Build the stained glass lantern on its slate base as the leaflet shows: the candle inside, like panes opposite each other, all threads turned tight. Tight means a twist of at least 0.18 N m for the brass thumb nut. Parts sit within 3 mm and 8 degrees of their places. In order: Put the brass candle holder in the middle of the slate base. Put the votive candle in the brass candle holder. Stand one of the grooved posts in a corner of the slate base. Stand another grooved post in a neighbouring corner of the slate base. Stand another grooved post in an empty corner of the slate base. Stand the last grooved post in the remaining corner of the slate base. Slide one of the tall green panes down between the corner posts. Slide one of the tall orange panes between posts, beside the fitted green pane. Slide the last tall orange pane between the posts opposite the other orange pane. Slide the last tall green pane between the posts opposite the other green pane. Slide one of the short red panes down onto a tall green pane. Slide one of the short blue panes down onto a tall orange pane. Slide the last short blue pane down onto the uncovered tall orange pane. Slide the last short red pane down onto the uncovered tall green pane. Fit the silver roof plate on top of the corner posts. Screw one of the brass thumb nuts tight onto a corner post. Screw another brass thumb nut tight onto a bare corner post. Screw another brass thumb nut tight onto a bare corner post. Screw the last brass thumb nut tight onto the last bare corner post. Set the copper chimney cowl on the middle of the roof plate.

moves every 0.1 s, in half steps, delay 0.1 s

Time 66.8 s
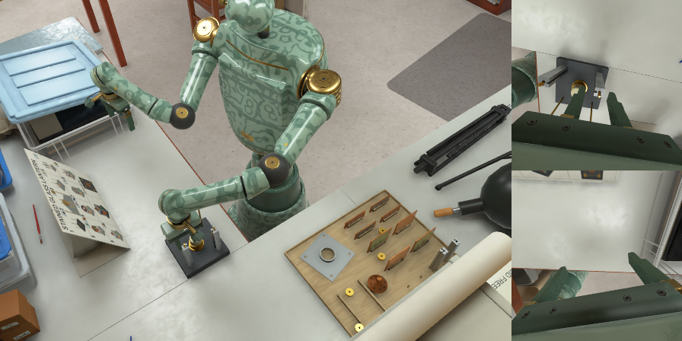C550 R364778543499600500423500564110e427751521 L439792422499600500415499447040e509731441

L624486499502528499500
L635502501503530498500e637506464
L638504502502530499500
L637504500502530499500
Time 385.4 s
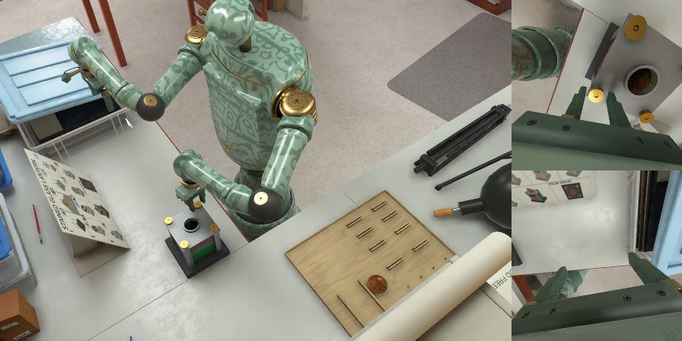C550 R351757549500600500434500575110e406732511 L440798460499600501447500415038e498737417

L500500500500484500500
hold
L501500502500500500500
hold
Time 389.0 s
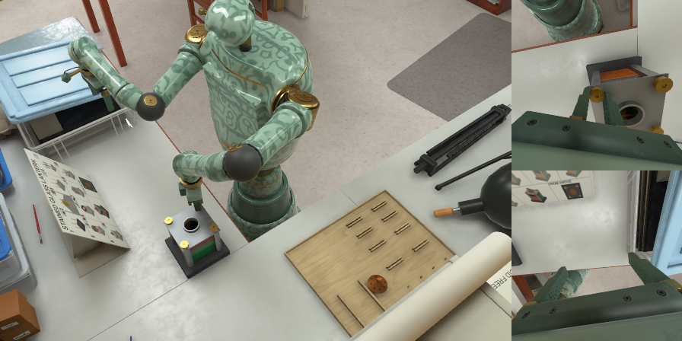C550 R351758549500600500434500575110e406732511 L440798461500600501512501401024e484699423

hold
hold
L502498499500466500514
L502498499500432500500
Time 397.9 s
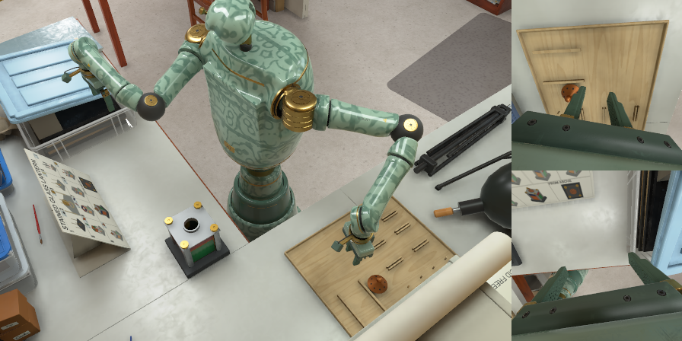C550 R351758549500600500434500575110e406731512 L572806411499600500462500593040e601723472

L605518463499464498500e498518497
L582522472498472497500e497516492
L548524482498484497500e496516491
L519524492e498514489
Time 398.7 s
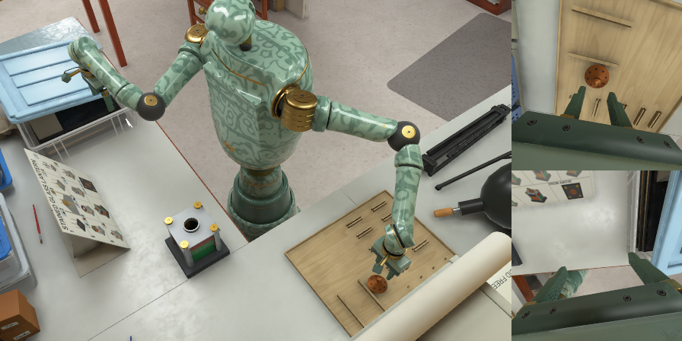C550 R351758549500600500434500575110e406732512 L590814405500600499444500583040e600728470

hold
hold
hold
L499514498500500500497
L497532495
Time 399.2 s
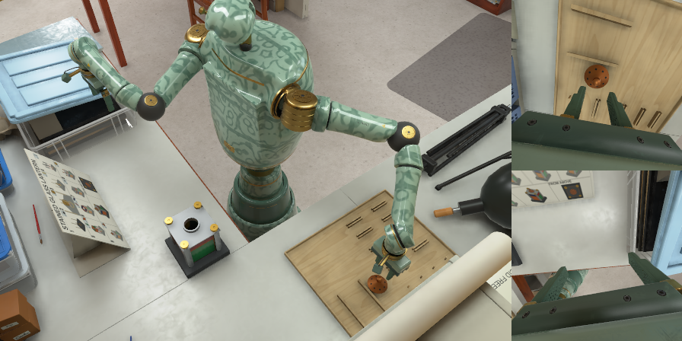C550 R351758549500600500434500575110e406732512 L590815405500600500444500583037e599729470

L496546493500502500500
L498554497
L500548500
L500532500e493524497
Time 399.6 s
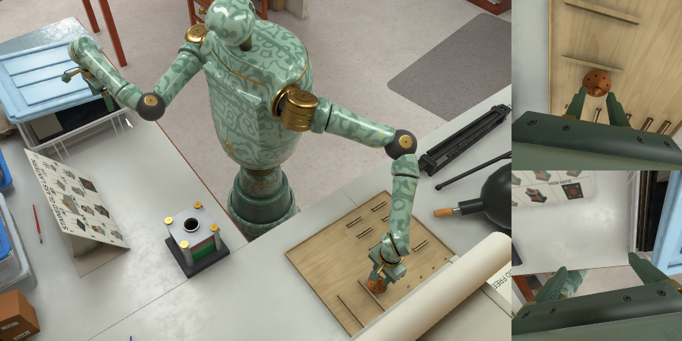C550 R351758549500600500434500575110e406732512 L589826404500600500444500583037e597734466

L500516500
hold
hold
hold
L501500502500500500463
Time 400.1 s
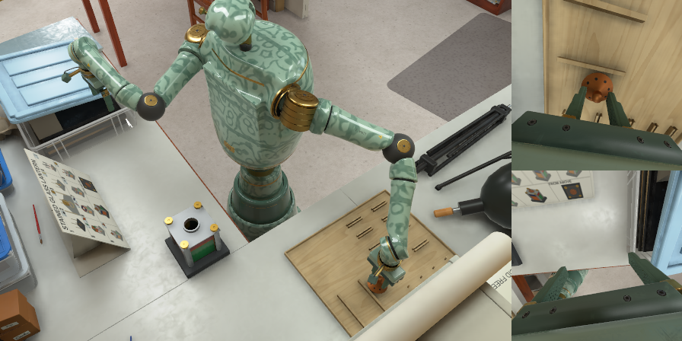C550 R351758549500600500434500575110e406732512 L589828404500600500444500583037e597736466

hold
hold
hold
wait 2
L498480501
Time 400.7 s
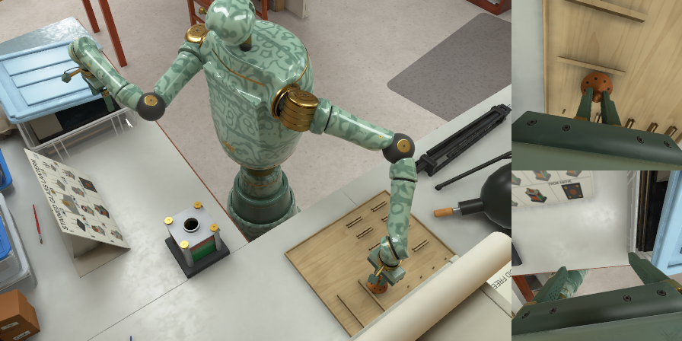C550 R351758549500600500434500575110e406732512 L589828404500600500444500583016e597736466

L488458503
L455450511
L418450518e508476512
L391454524e504486507
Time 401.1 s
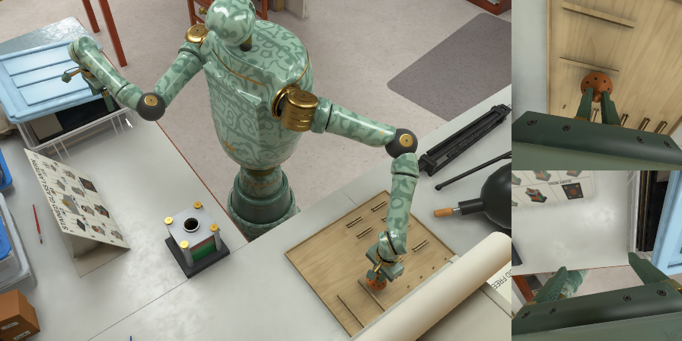C550 R351757549499600500434500575110e406732512 L583820405500600499444500583016e599730468

L380458529e501488494
L376460530e496492479
L375460528e490494463
L375460528e483496449
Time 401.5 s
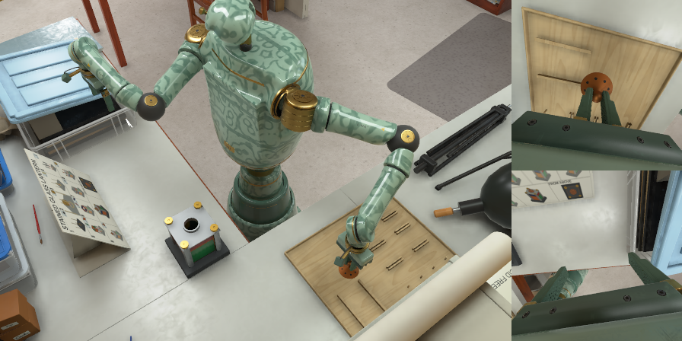C550 R351758549499600500434500575110e406732512 L558811412500600499444501583016e598728464

L373460529e478496438
L375460528e464486418
L375460528500498500500e452474402
L374460531e437474395
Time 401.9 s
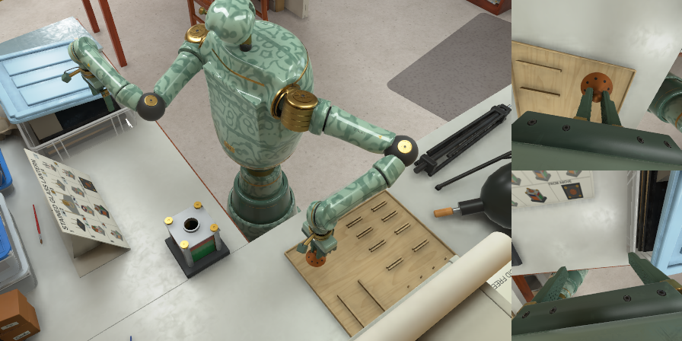C550 R351758549499600500434500575110e406732511 L531802418500600499444501583016e590725447

L373458529
L373460529
L375458528
L373458529
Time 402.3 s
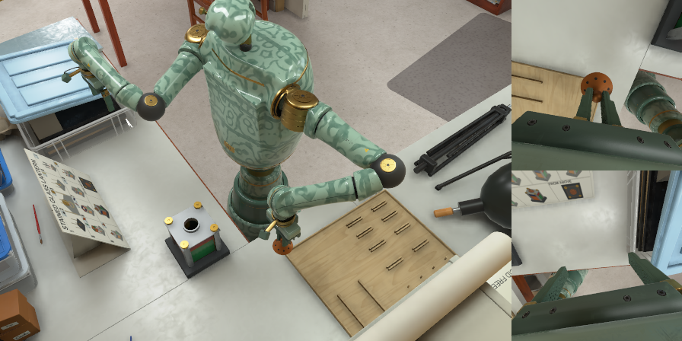C550 R351758549499600500434500575110e406732511 L504794425501600499444501583016e570719425

L373458529
L373460529e362464441
L375460528e361464458
L372458528e361466472
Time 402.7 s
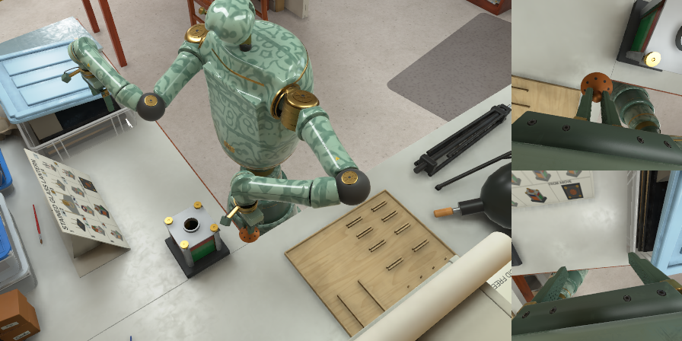C550 R351758549499600500434500575110e406732512 L477785431501600499444501583016e541712412

L373458529e369470487
L373456529
L375462528
L394490525
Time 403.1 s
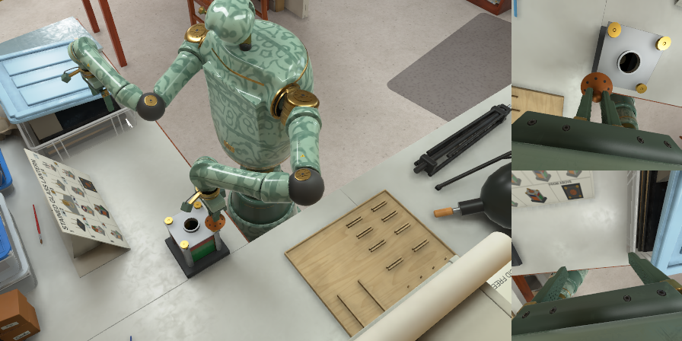C550 R351758549499600500434500575110e406732512 L451777438501600500444501583016e512707411

L420516517
L455528508
L482528502
L497520499
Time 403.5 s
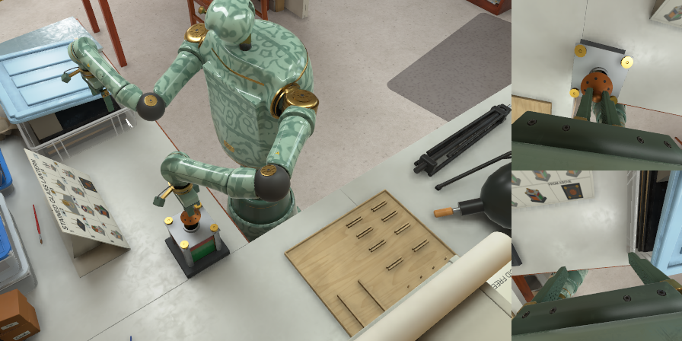C550 R351758549500600500434500575110e406732512 L436780441501600500444500583016e501710414

L500510500
L500504500
L500502500
hold
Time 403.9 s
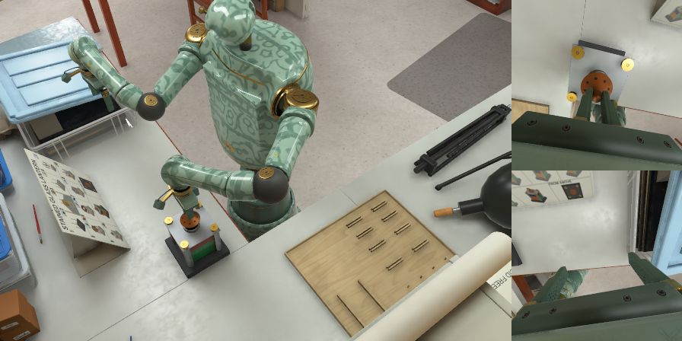C550 R351758549500600500434500575110e406732512 L436783441500600500444500583016e501711414

hold
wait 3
L500502500
L498506501
L499510503
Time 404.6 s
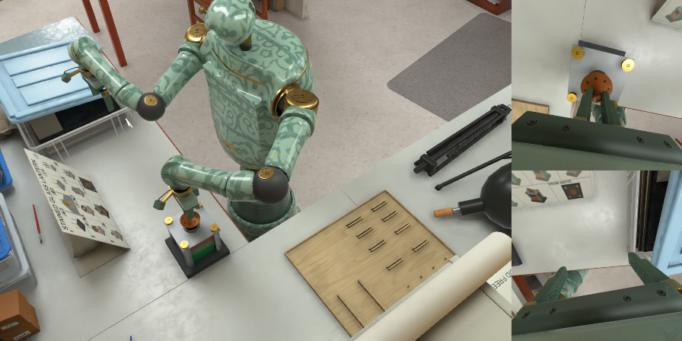C550 R351758549500600500434500575110e406732512 L436783441500600500444500583016e501711414

L499510503
L501510502
L500510500
L500510500
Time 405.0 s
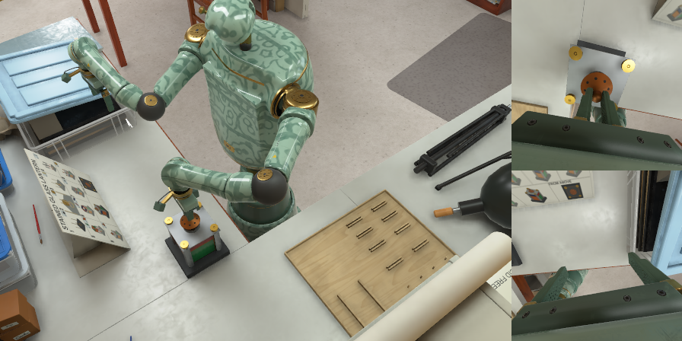C550 R351758549500600500434500575110e406732512 L436786441500600500444500583016e500713414

L501510502
L501510502
L501510502
L500510500
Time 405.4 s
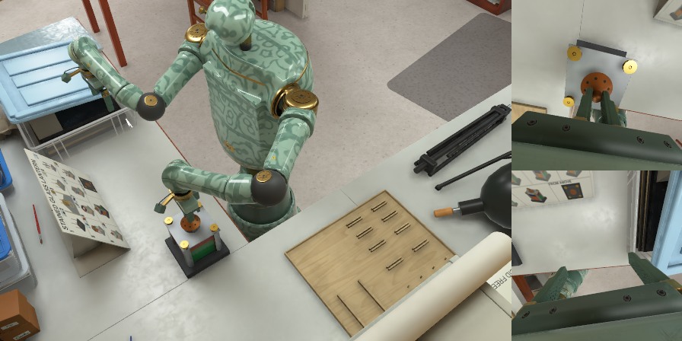C550 R351758549500600500434500575110e406732512 L436788441500600500444500583016e500714414

L500508500
L501504502
hold
hold
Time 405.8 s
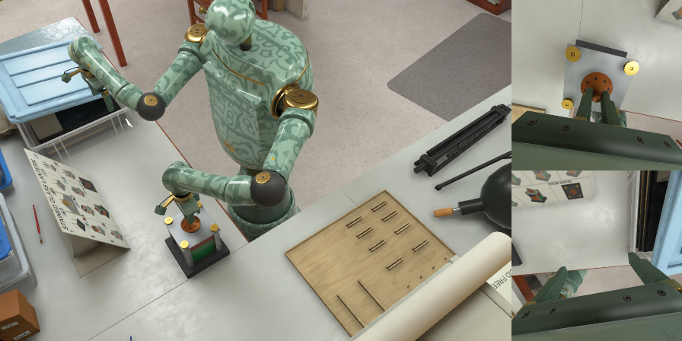C550 R351758549500600500434500575110e406732512 L436790441500600500444500583016e500715414

L502500499500498500516
hold
L500500500500500500500
hold
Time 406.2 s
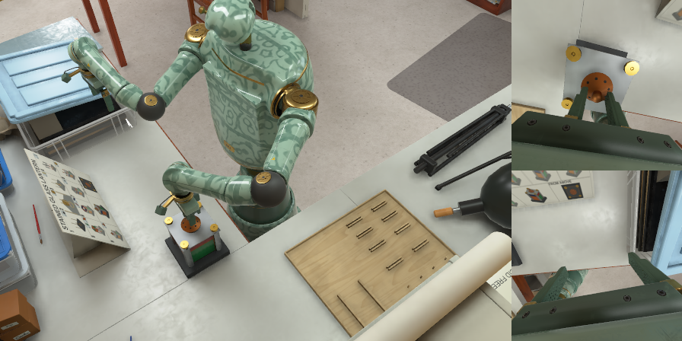C550 R351758549500600500434500575110e406732512 L436790441500600500443500582032e500715414

hold
hold
L503478501
L503454501
L500430500
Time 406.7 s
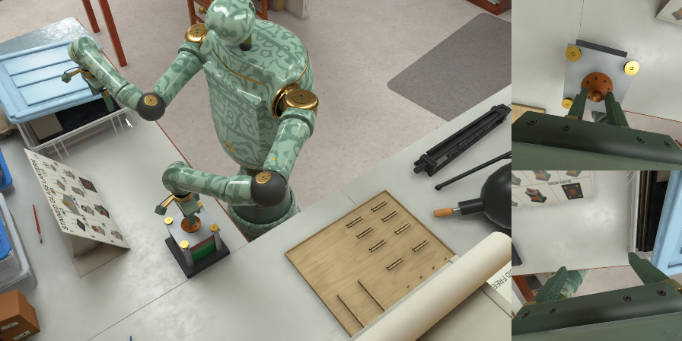C550 R351758549500600500434500575110e406732512 L436787441500600500443500582032e501712414

L498420501
L499430503
L501450502
L500472500
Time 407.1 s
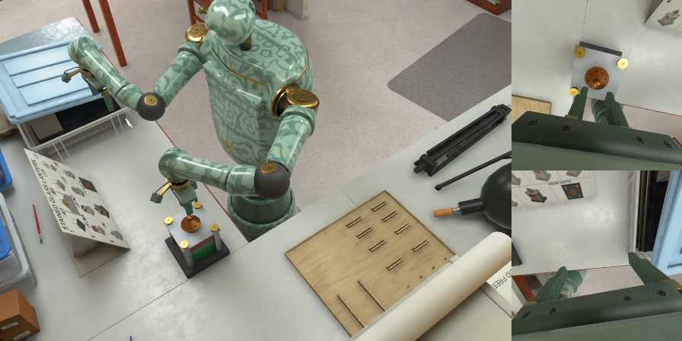C550 R351758549500600500434500575110e406732512 L436772441500600500443500582032e502705414

hold
hold
hold
hold
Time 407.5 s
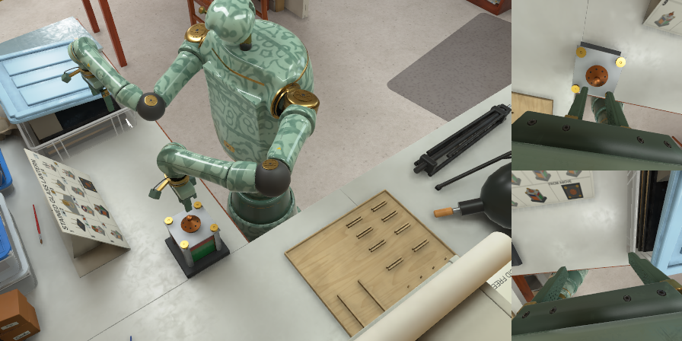C550 R351758549500600500434500575110e406732512 L436770441500600500443500582032e502704414

hold
hold
hold
hold
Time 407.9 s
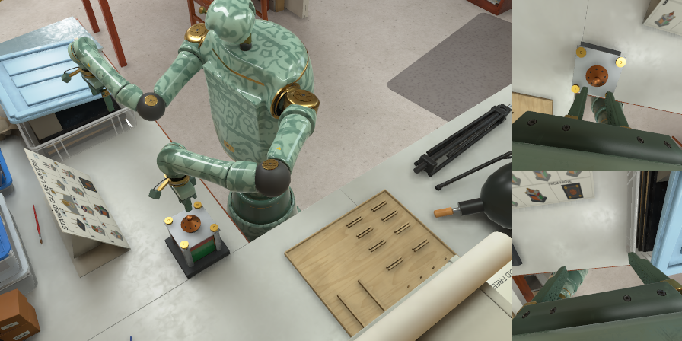C550 R351758549500600500434500575110e406732512 L436770441500600500443500582032e502704414

hold
hold
hold
hold
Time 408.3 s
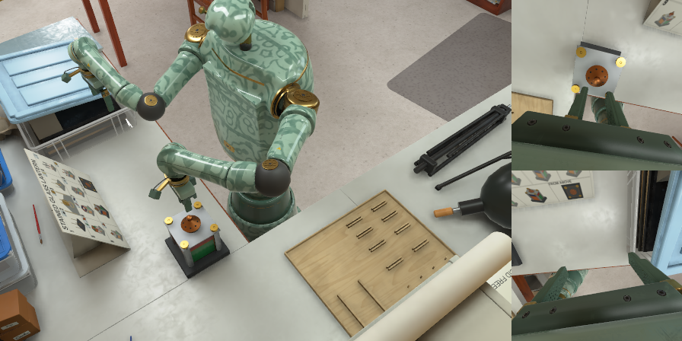C550 R351758549500600500434500575110e406732512 L436770441500600500443500582032e502704414

done
